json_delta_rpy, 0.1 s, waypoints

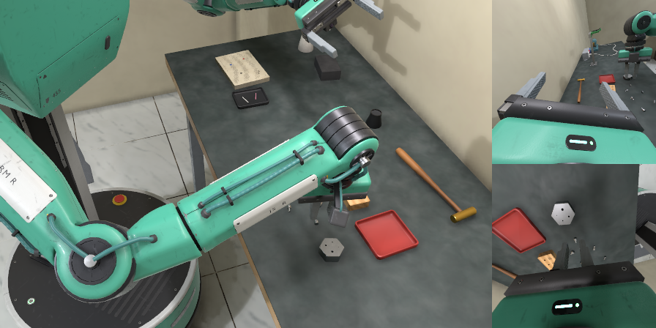R 643 -23 52, -10 15 -98, -85 -52 0, 22. L 579 293 224, 86 -50 -7, -48 -77 -42, 110. Camera 756 -577 719, -30 64 -71, 90 43 0

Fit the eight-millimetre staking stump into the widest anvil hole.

{"right": {"position": {"x": -4.5, "y": -2.2, "z": -30.0}, "rotation": {"roll": 0.0, "pitch": 0.4, "yaw": 0.2}}, "left": {"position": {"x": 0.1, "y": -0.2, "z": 0.0}, "rotation": {"roll": 0.1, "pitch": -0.1, "yaw": 0.0}}}
